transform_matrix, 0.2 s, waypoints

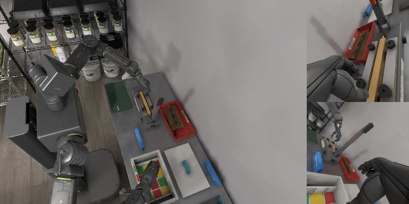R 365 -339 1042, 31 33 -89, 61 65 45, 81, tips 13 -11 103, 18 89 104, 3 89 105, -11 90 102, -24 88 86. L 530 211 961, -2 1 -100, -74 67 2, 31, tips 13 -17 105, 20 -61 105, 5 -61 105, -8 -34 55, -18 -32 50. Base. Camera 233 -575 1978, 26 54 -80, 93 -35 7
right matrix: -0.733 0.608 0.306 0.365 0.681 0.654 0.329 -0.339 0.000 0.449 -0.893 1.042; gripper: 0.081; thumb: 0.013 -0.011 0.103; index: 0.018 0.089 0.104; middle: 0.003 0.089 0.105; ring: -0.011 0.090 0.102; little: -0.024 0.088 0.086
left matrix: -0.673 -0.739 -0.017 0.530 -0.740 0.673 0.013 0.211 0.002 0.022 -1.000 0.961; gripper: 0.031; thumb: 0.013 -0.017 0.105; index: 0.020 -0.061 0.105; middle: 0.005 -0.061 0.105; ring: -0.008 -0.034 0.055; little: -0.018 -0.032 0.050
base: 0.000 0.000 0.000

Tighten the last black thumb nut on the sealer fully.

right matrix: -0.733 0.608 0.306 0.365 0.681 0.654 0.330 -0.340 0.001 0.450 -0.893 1.042; thumb: 0.013 -0.010 0.104; little: -0.023 0.088 0.086
left matrix: -0.210 -0.978 -0.007 0.547 -0.978 0.210 0.003 0.209 -0.001 0.008 -1.000 0.953; thumb: 0.013 -0.018 0.105; ring: -0.008 -0.033 0.055; little: -0.018 -0.033 0.050
